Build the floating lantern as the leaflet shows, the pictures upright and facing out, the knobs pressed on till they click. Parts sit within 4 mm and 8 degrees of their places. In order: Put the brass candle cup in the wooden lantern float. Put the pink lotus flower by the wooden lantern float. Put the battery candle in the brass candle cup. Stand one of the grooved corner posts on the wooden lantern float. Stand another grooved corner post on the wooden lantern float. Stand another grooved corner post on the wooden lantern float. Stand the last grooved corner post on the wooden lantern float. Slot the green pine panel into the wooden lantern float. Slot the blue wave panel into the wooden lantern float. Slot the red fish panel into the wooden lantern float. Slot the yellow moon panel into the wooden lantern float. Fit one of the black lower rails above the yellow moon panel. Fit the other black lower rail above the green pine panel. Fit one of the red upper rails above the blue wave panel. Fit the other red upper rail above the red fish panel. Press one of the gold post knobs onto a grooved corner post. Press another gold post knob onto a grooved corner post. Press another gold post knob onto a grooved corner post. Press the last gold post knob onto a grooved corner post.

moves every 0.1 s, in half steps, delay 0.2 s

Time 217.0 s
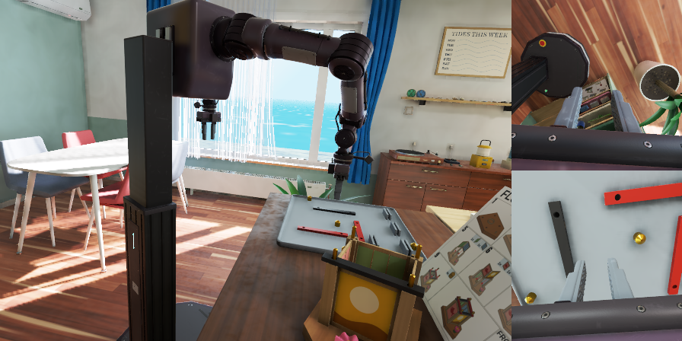C515 R581587503500600500476500403027e556475443 L448557595500600500570500571036e383467623

R502518528501498498500
R499508506
hold
hold
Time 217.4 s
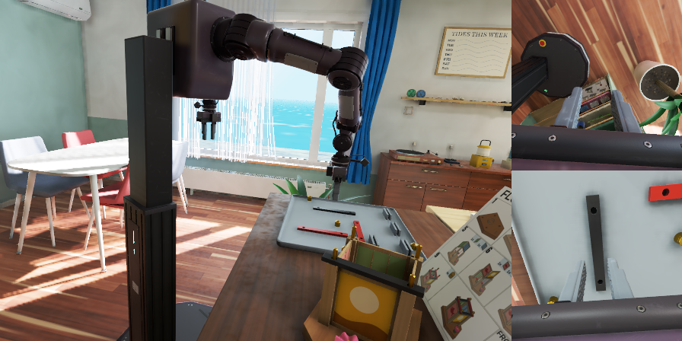C515 R583593514500600500478500403027e560480457 L448557595500600500570500571036e383467623

hold
hold
hold
hold
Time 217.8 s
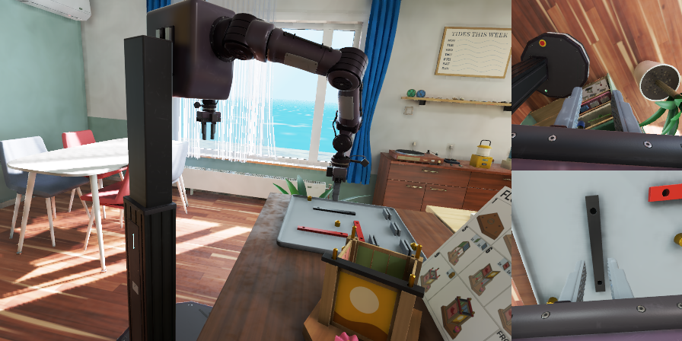C515 R583593514500600500478500403027e560481457 L447557595500600500570500571036e383467623

R499498497
hold
hold
hold
R501528498
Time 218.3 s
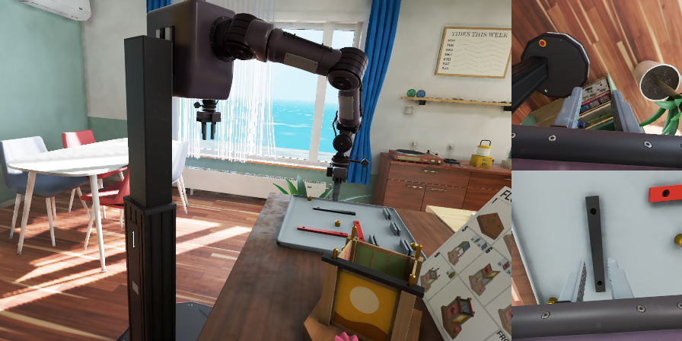C515 R583593514500600500478500403027e560480457 L447557595500600500570500571036e383467623

R504554497
R502556496
R499544497
R496524498
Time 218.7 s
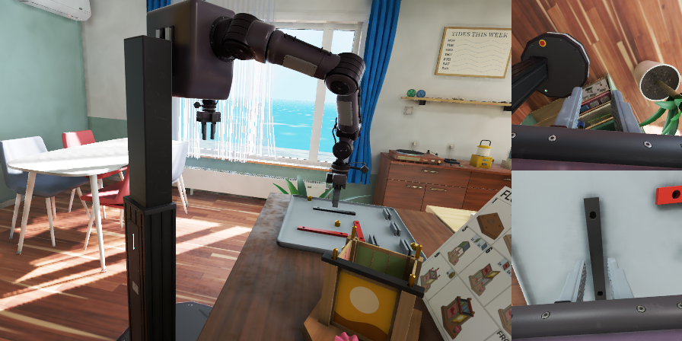C515 R584601514500600500478500403027e560484460 L447557595500600500570500571036e383467623

hold
hold
R498498499500500500481
hold
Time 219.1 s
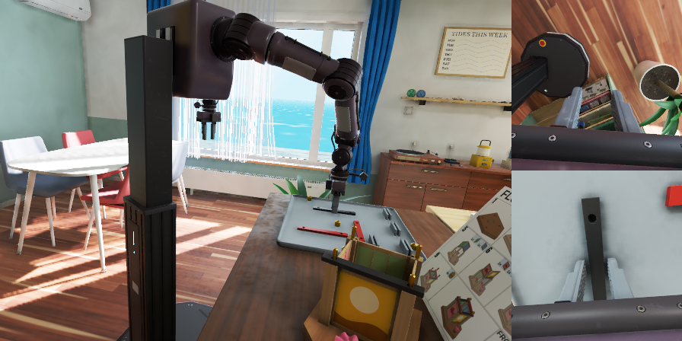C515 R584605514500600500478500403027e559487462 L448557595500600500570500571036e383467623

hold
hold
hold
hold
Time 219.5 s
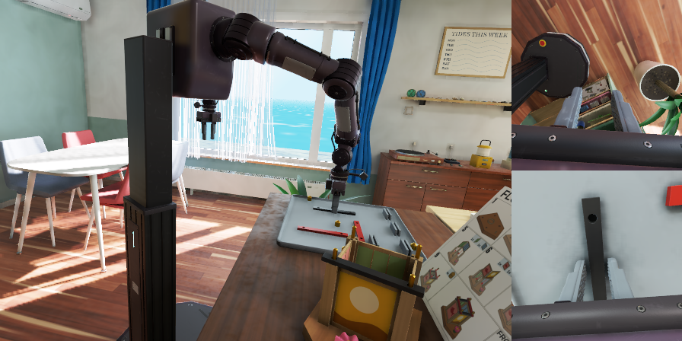C515 R584605514500600500478500403026e559487463 L448557595500600500570500571036e383467623

hold
hold
R498482499
R497464492
R494448462500504500500
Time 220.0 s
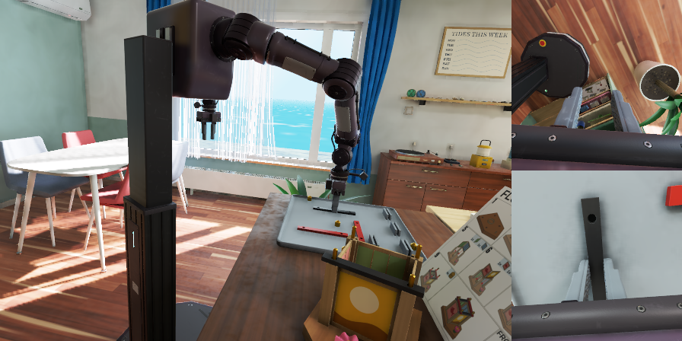C515 R584605514500600500478500403017e559487463 L447557595500600500570500571036e383467623

R491440427500506500500
R488448401502506501500
R485458388500508500500
R485464384500510500500
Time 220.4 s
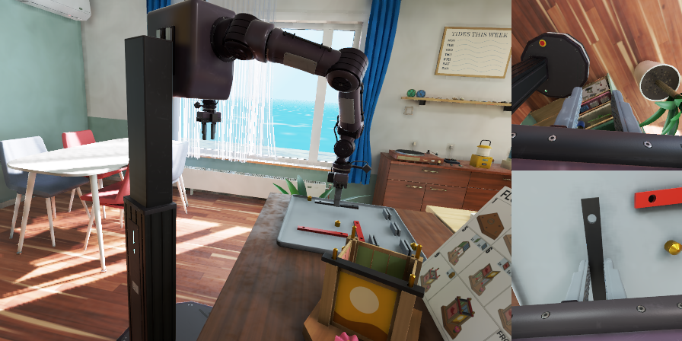C515 R583595506500600500475500403017e558480451 L448557596500600500570500571036e383467623

R485466384500510500500
R485468384499508502500
R485466384499508502500
R483466383500510500500
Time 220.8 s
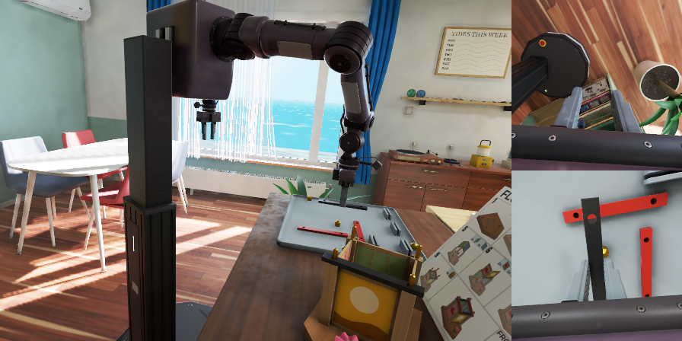C515 R580587480501600500469500405017e550470430 L447557595500600500570500571036e383467623

R482466385500510500500
R485466384500510500500e439462451
R485466384500510500500e437468456
R485466384500510500500e441470465
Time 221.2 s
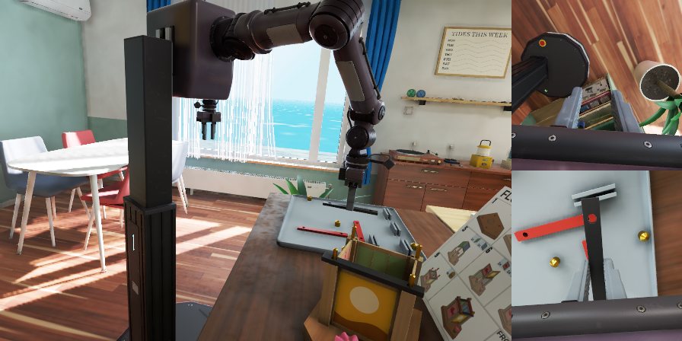C515 R577579454500600500462500407017e537460416 L448557595500600500570500571036e383467623

R485466384500510500500e443470471
R484466386500510500500
R483466383500510500500
R485466384500510500500
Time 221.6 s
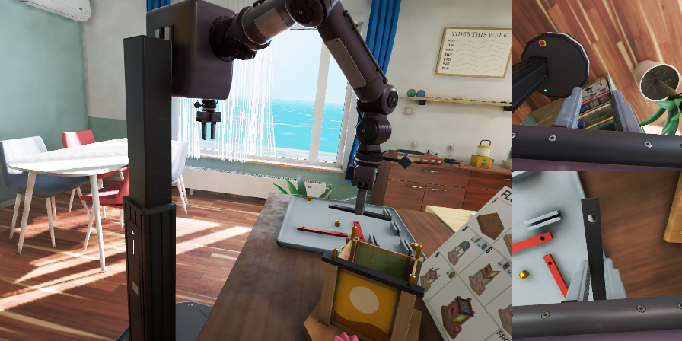C515 R574572428500600500455500411017e523452407 L448556595500600500570500571036e383467623

R484466386500510500500
R484466386498508499500
R487470389498506499500e484492497
R486482409500506500500
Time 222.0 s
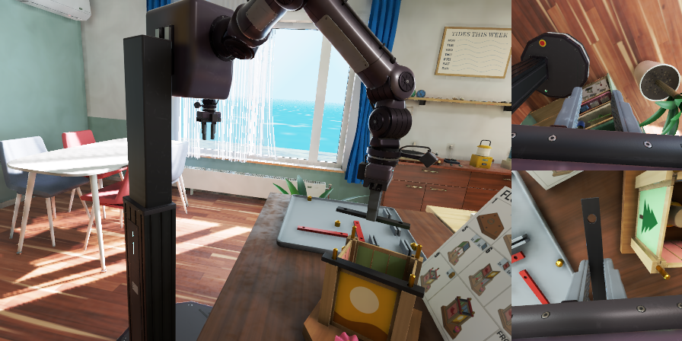C515 R571565402500600501448500414017e514446404 L448557595500600500570500571036e383467623

R489494435
R494500466
R496504489
hold
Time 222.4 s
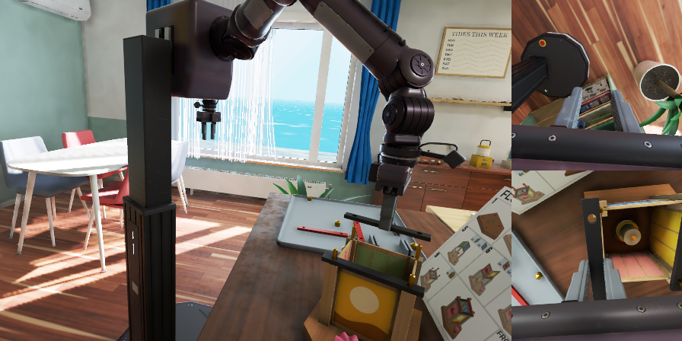C515 R569561382500600501445501416017e512445404 L448556595500600500570500571036e383467623

hold
hold
hold
hold
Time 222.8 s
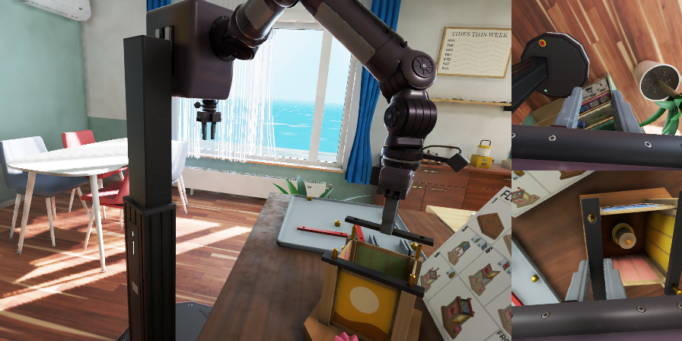C515 R569562381500600500445500416017e513445404 L448557595500600500570500571036e383467623

R497500501
R497502501
R497506501
R497508501
R498508499
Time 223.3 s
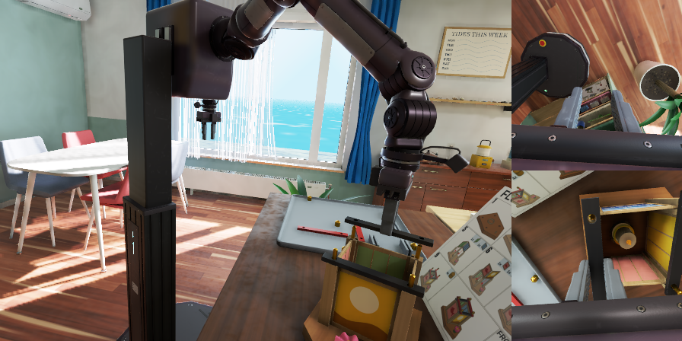C515 R569562381500600500445500416017e513446404 L448557595500600500570500571036e383467623

R496508498
R496508500
R497508501
R497508501
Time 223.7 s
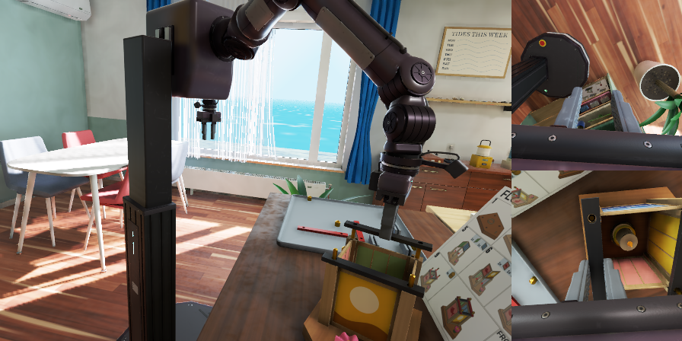C515 R568565381500600500445500416017e514447404 L448557595500600500570500571036e383467623

R498508499
R498508499
R497508501
R496506500
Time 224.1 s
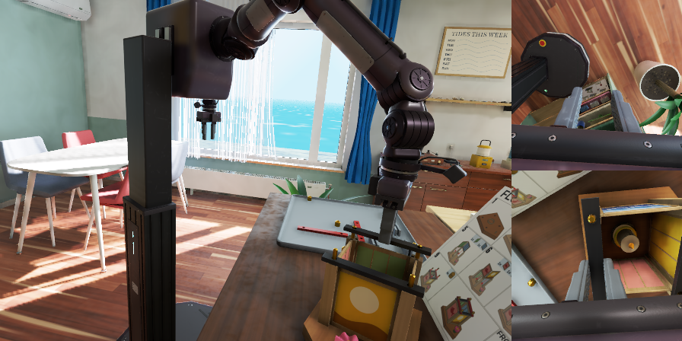C515 R569567381500600500445500416017e515448404 L448557595500600500570500571036e383467623

R496506500
R497508501
R498508499
R498508499
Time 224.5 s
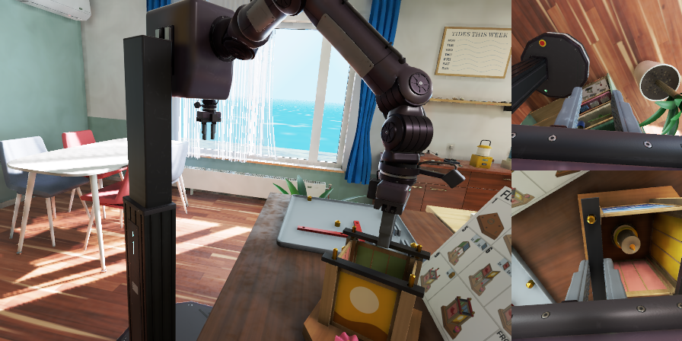C515 R569569381500600500445500416017e516449404 L448557595500600500570500571036e383467623

hold
R497498501
hold
hold
hold
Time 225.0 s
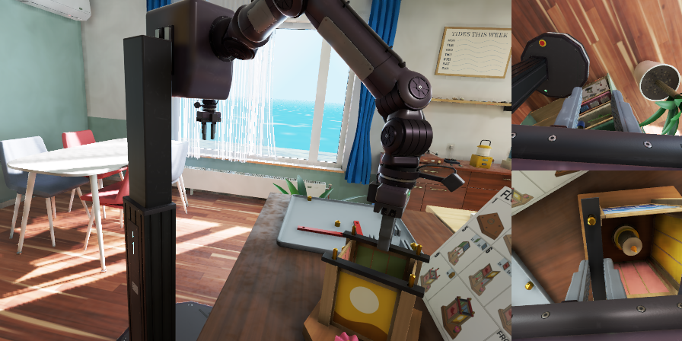C515 R569570381500600500445500416017e516450404 L448557595500600500570500571036e383467623

hold
hold
R496498500500500500510
hold
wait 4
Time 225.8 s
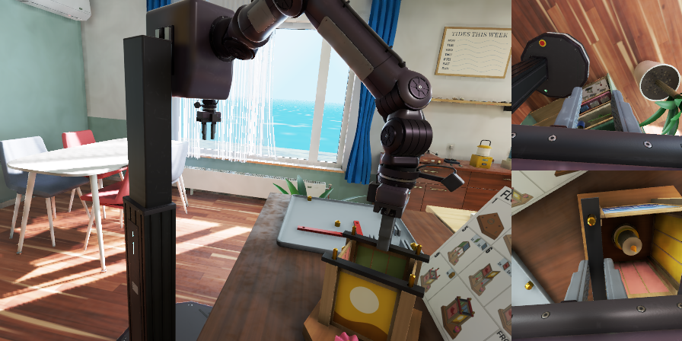C515 R569570381500600500445500416025e516450404 L448557595500600500570500571036e383467623

R498482499
R499468506
R506466538500496500500
R516474574500492500500
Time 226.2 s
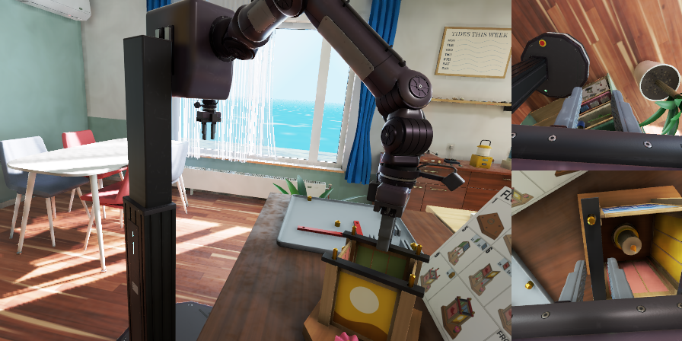C515 R569568381500600500445500417027e515448404 L448557595500600500570500571036e383467623

R520496598500490500500
R519518609500488500500
R513530611500488500500e524522505
R508534608500488500500
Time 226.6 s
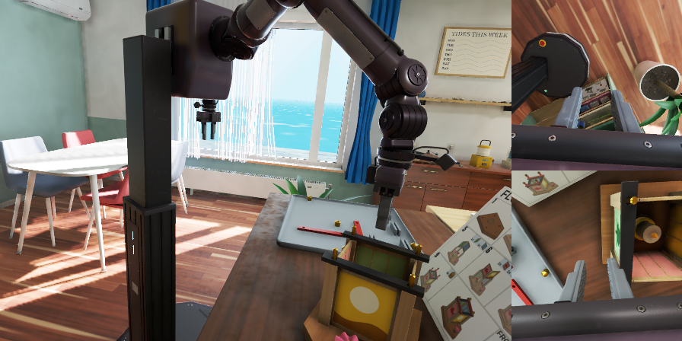C515 R572565395500600500449500414027e515446405 L447557595500600500570500571036e383467623

R499536608501486498500
R490538608501484498500
R484538608500486500500
R478536607500486500500
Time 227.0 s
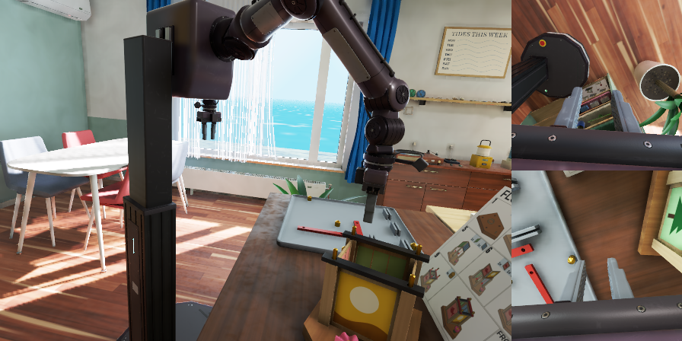C515 R574572420500600500458500409027e522450407 L448557595500600500570500571036e383467623

R471536606500486500500
R466538603500486500500
R461538599500488500500
R458536593500490500500
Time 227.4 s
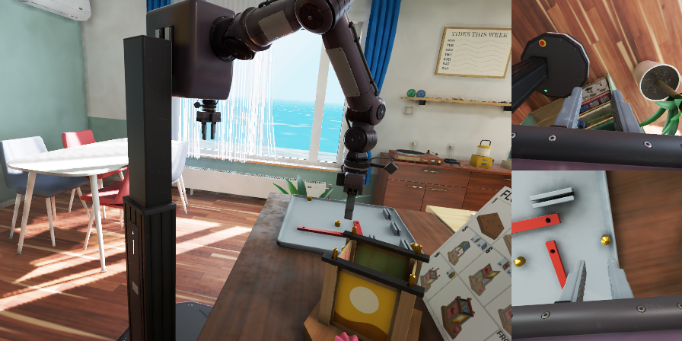C515 R570581443500600500469500405027e531456412 L448557595500600500570500571036e383467623

R465534574503492499500
R475530548
R485520522500498500500
R495510506
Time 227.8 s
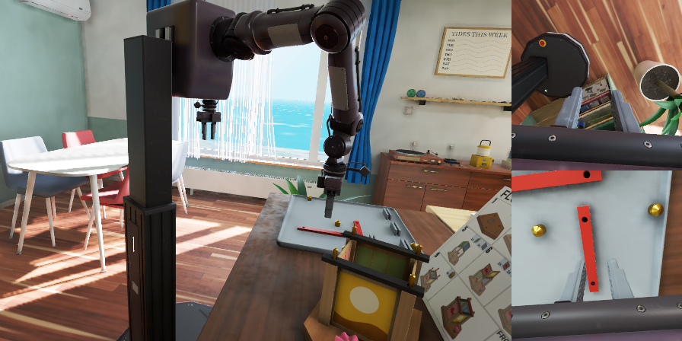C515 R562590463500600500476500403027e541463419 L448557595500600500570500571036e383467623

hold
hold
hold
hold
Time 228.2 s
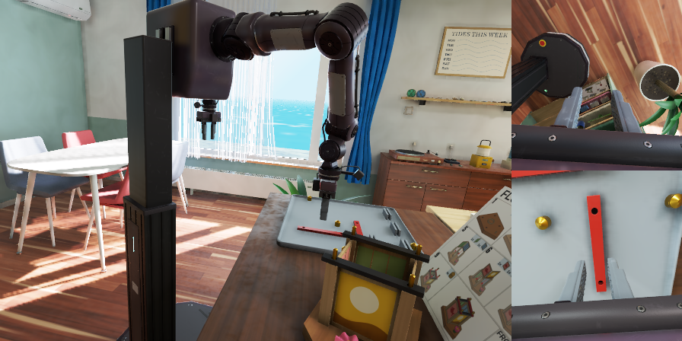C515 R561593467500600500477500403027e543466421 L448557595500600500570500571036e383467623

R500528496
R503556495
R501556498
R501544498
R498524499
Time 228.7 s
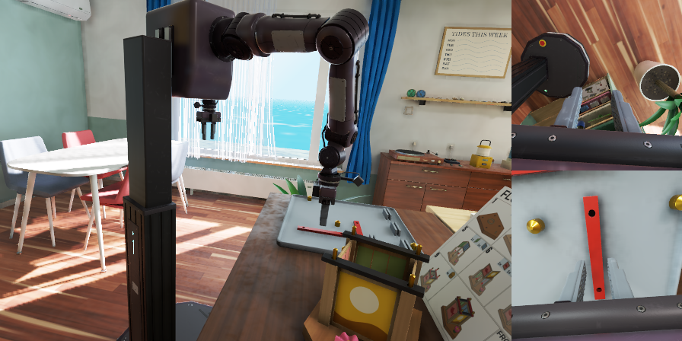C515 R561599466500600500477500403027e545469424 L447557595500600500570500571036e383467623

hold
hold
R496498498500500500481
R498498499
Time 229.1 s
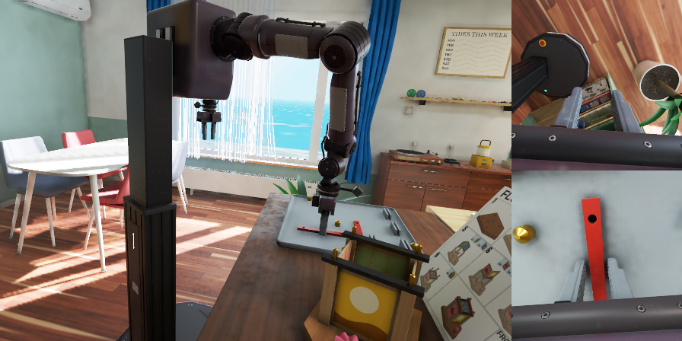C515 R562605466500600500477500403027e548472428 L448557595500600500570500571036e383467623

hold
hold
hold
hold
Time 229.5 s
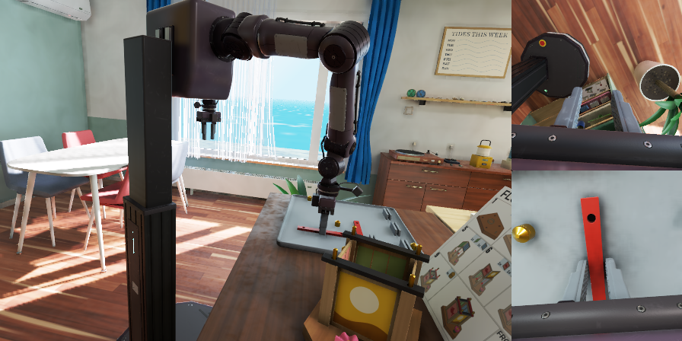C515 R561605466500600500477500403018e548472427 L448557595500600500570500571036e383467623

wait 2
R498484499
R498464495501504498500
R502440468501518498500
R503422437500536500500
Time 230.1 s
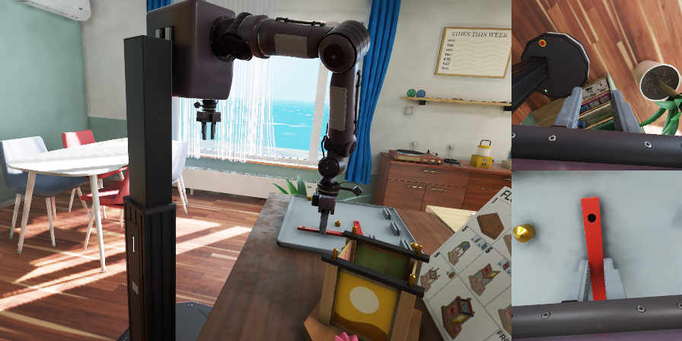C515 R561604466500600500477500403017e547471427 L448557595500600500570500571036e383467623

R505420411500548500500e435442438
R507428397500556500500e423450439
R507434393501562503500e424456450
R509436393501564503500e428458461
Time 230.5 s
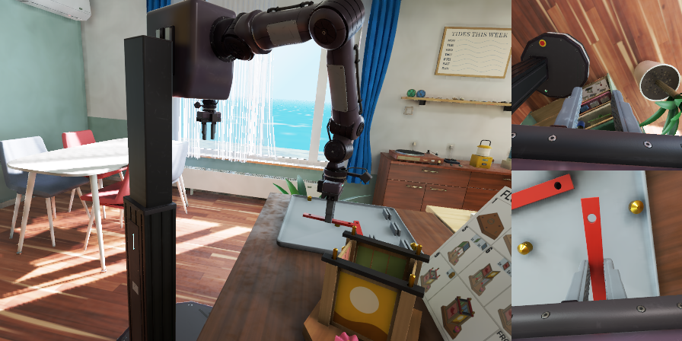C515 R563587450501600500450500414017e532457412 L447557595500600500570500571036e383467623

R510436392500564500500
R512436392500566500500
R509442389500566500500
R509450384498568499500
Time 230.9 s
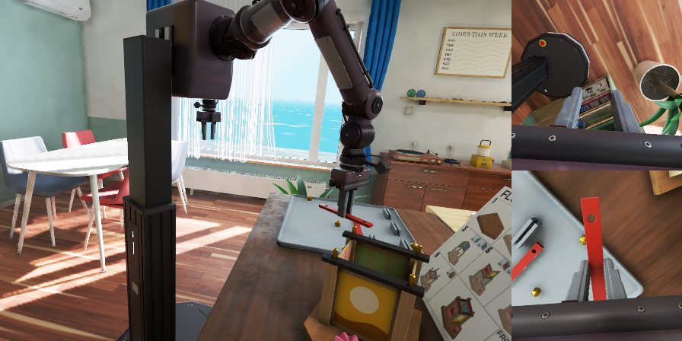C515 R566573426500600501415500448017e516449405 L448557595500600500570500571036e383467623

R509462380499566502500e471500491
R512472377500566500500
R510480376500564500500
R510484374498560499500
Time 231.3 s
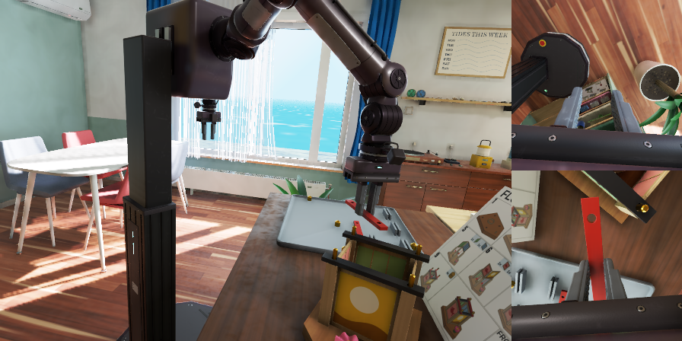C515 R568563404500600500400500491017e509447403 L447557595500600500570500571036e383467623

R512488377498556499500
R511490381500552500500
R507500401500538500500
R505508429498522499500
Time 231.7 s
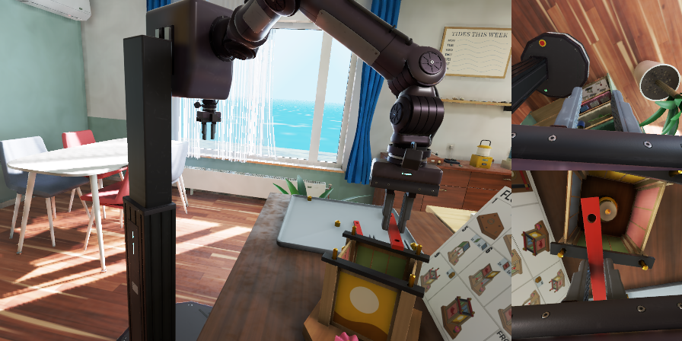C515 R571560373500600501409500542017e515452404 L448557595500600500570500571036e383467623

R502508463496510498500
R499504488
hold
hold
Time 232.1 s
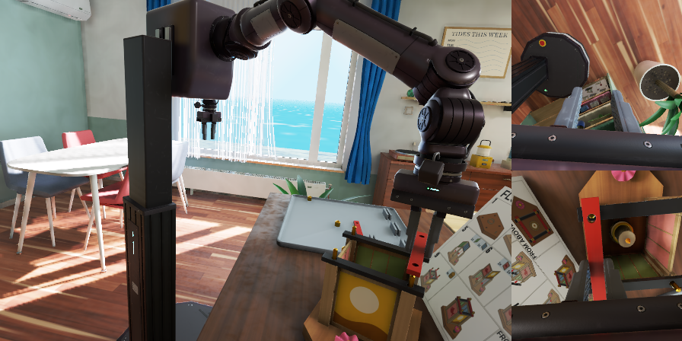C515 R573562360500600501417500556017e521457405 L448556595500600500570500571036e383467623

R496498500
hold
R497500501
R497502501
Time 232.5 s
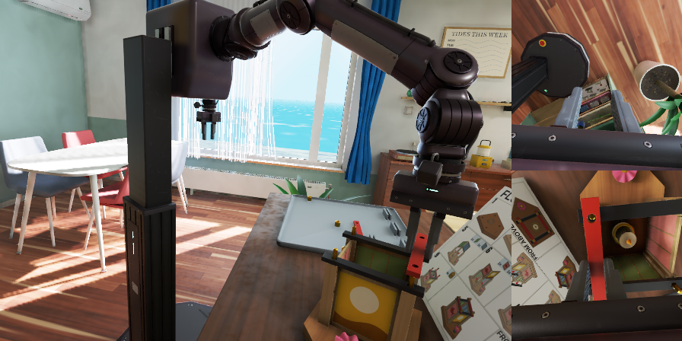C515 R573562360501600500417500555017e520457405 L447557595500600500570500571036e383467623

R497506501
R496508503
R497508501
R497508501
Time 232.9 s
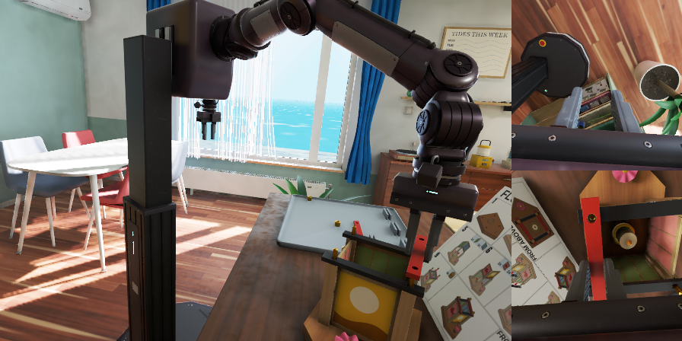C515 R573563360500600500417500555017e521457405 L448557595500600500570500571036e383467623

R497508501
R496508498
R496508498
R497508501
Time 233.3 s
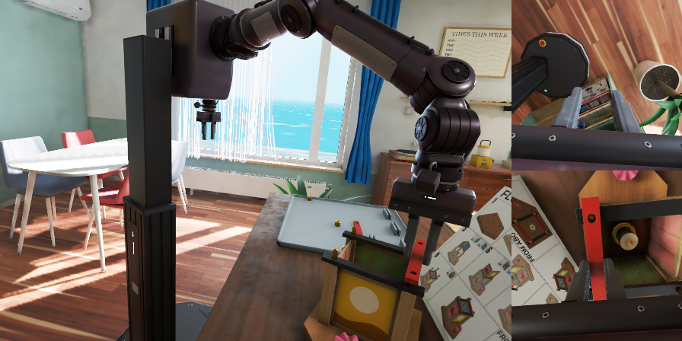C515 R573565360500600500417500555017e521459406 L448557595500600500570500571036e383467623

R497508501
R497508501
R497508501
R497504501500500500500
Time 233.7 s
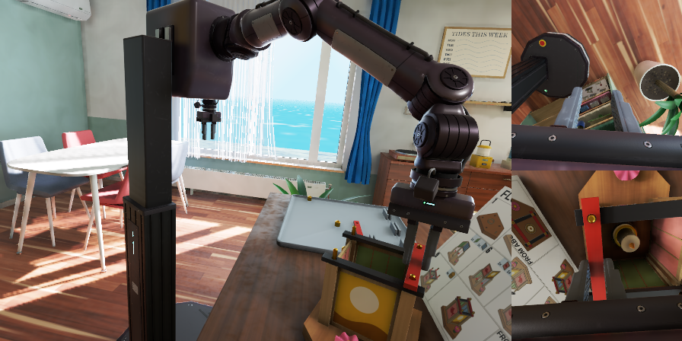C515 R573568360500600500417500555017e522460406 L448557595500600500570500571036e383467623

R497498501
hold
R496498498
hold
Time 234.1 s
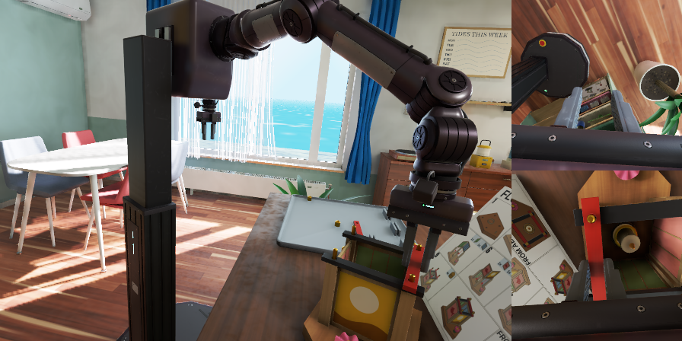C515 R573568361500600500417500555017e523461406 L447557595500600500570500571036e383467623

hold
hold
R496498498500500500510
hold
R497498501
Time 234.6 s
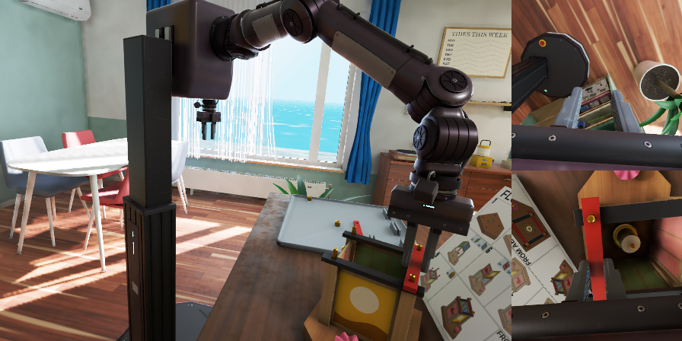C515 R573568360500600500417500555017e523461406 L448557595500600500570500571036e383467623

hold
hold
hold
hold
